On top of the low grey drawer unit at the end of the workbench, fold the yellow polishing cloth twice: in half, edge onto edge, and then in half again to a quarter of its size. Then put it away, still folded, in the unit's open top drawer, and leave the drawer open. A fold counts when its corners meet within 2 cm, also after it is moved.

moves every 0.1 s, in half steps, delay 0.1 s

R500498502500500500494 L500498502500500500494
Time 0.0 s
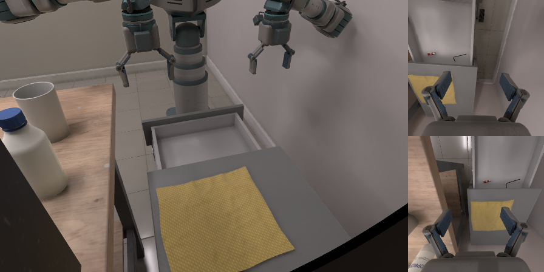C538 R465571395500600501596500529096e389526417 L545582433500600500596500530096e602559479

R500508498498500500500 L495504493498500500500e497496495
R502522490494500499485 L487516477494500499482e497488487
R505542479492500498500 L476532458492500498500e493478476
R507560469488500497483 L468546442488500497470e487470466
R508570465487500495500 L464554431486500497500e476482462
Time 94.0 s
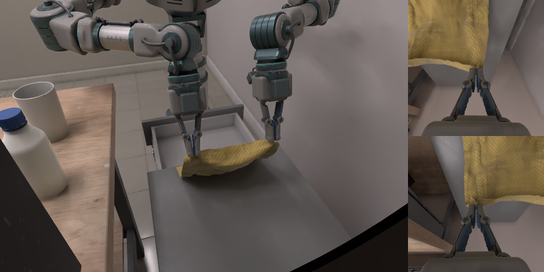C538 R493593356508594468597500525002e416539409 L536593367508594468597500525002e578537451

R514532454 L512534455
R507544479 L504544480
R501552506 L499550506e488526499
R497552524 L495552523e503526507
R493548531 L493548531e508528510
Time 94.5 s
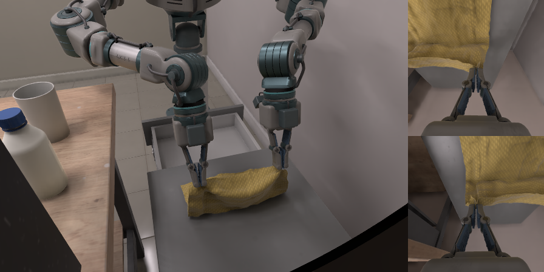C538 R495604346508594467597500525002e424544409 L539604357509594467597500525002e568542448

R491542533 L493544533e508528510
R493538533 L492540535
R492536535 L492536535
R492532537 L490532537
R490530539 L491530539502500500500
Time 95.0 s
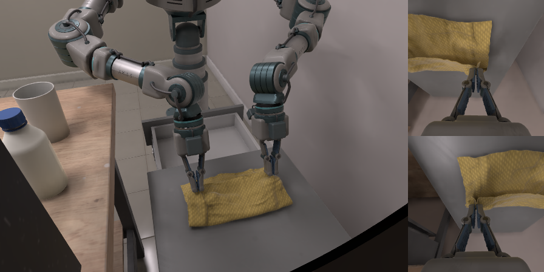C538 R493617354509594467597500525002e419550411 L537616365508594466597500524002e573549452

R490526535 L492526537
R493520531 L493520531
R496510520 L496510520
L498500508
hold
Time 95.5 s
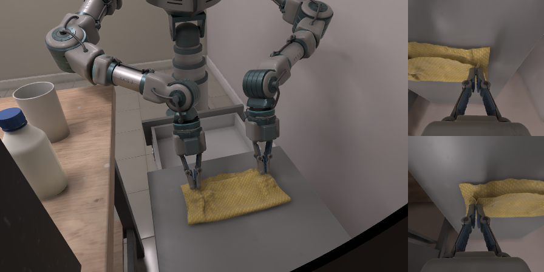C538 R491624362509594467597500525002e415554413 L535623373508594467597500524002e577553455

hold
hold
R497504514e502498498 L497504514
R493512523 L493514523
R493518523 L493520523
R496522520 L496522520
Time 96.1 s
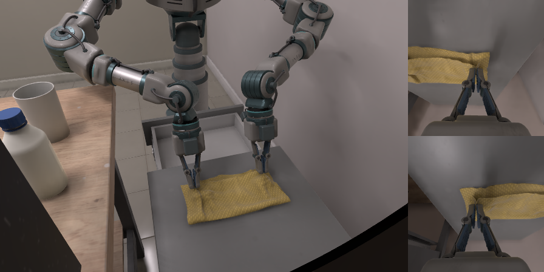C538 R490626365509594467597500525002e414554413 L534625376508594467597500524002e578554456

R497522512 L497522514e496508501
R496518507500500502508 L501516506498500500510
R495508503 L503506505498500500508
R494500501498500500514 L509500506500500500518
R490500500 L511500506
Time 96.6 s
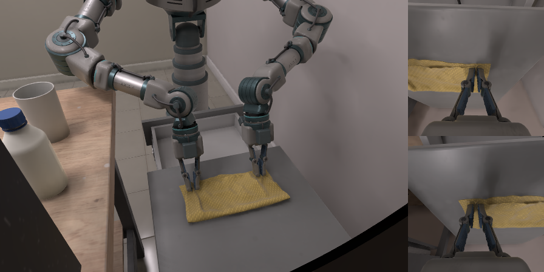C538 R489631367508594467597500525010e413557414 L533630379508594466597500524009e578556457

R490500500500500500513 L511500505500500500516
R488500497 L513500505
R488502497 L511500505
L507500504
R496500501
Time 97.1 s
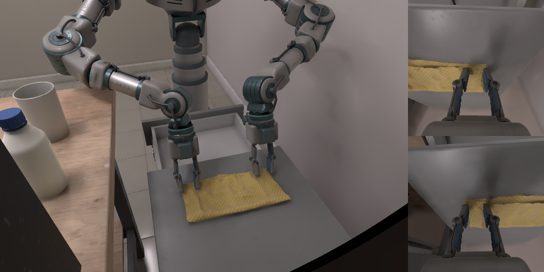C538 R487631367509594466597500525030e411557415 L536630379508594466597500524030e581556458

hold
hold
R498482502 L502482502
R500464502 L504464501
R502456498500500500500 L513444499
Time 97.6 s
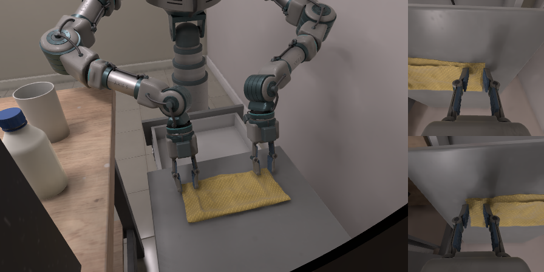C538 R486629367509594467597500525030e410556415 L537629380508594467597500524030e581555458

R505462497502500500500 L527438498502500500500
R509470496504500501500 L552442495
R511480494 L574450491e534468514
R510486494502500500500 L586458492502500500500
R508488493502500500500 L588460493
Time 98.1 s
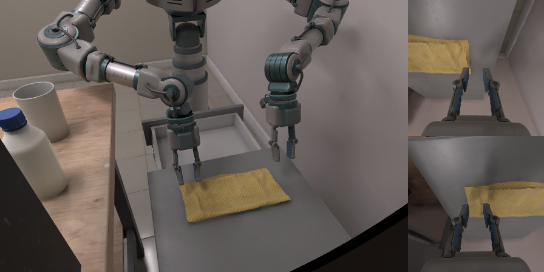C538 R488621365508595469597500525030e411553413 L550614377508594467597500524030e589548460

R507488497 L589464497502500500500
R504490499 L590468501502500500500
R502492498 L585474502502500500500
R502494500502500500500 L577478503e517486514
L561486503e512488509
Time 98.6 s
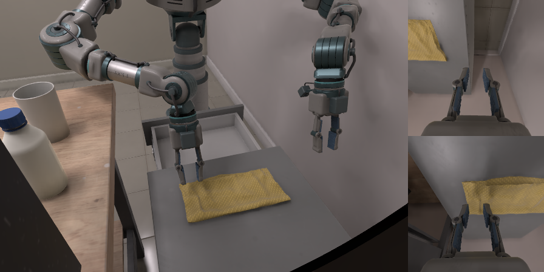C538 R489620364508595470597500525030e413552413 L574607376507595470597500524030e598543467

R500496502 L542490503500500500500
L520496504
hold
R498496502
hold
hold
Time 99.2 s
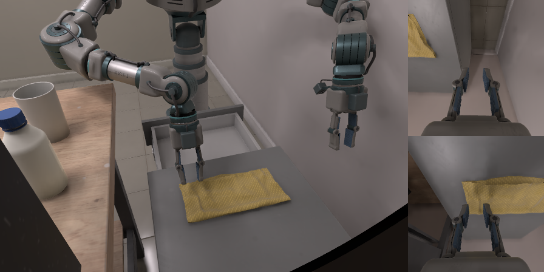C538 R489619364508595470597500525030e413552412 L582605376507595470597500524030e601541469

hold
hold
L498496502
hold
L498496502
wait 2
R504508493e519500498
R508518481
R509526479
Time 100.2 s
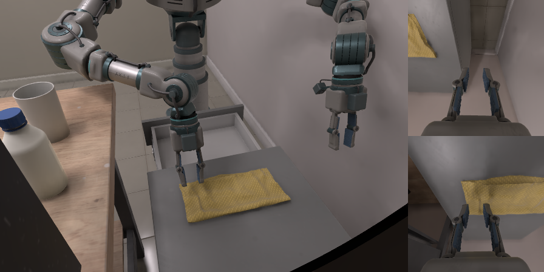C538 R490621362508595470597500525030e414551412 L581605376508595470597500524030e601541469

R506532483
R502526490
R498520498
R498516502
R498514502
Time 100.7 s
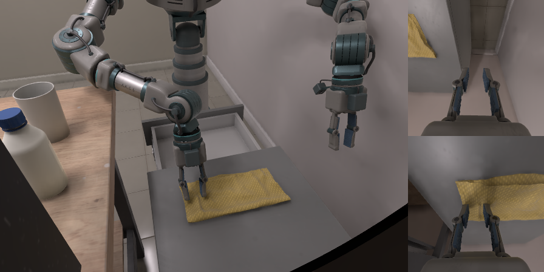C538 R491629359508595470597500525030e419555413 L582605376507595470597500524030e601541469

R498514502
R498514502500500500489
R499510504
R503510503500500500490
R505510503500500500490
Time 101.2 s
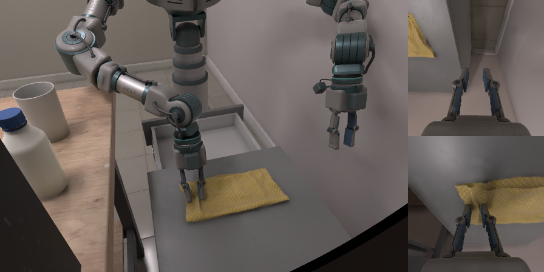C538 R491631359508595470597500525020e420556413 L582605376508595470597500524030e601541469

R505510505500500500490
R505510505
R505510505502500500495
R505510505502500500495
R505510505
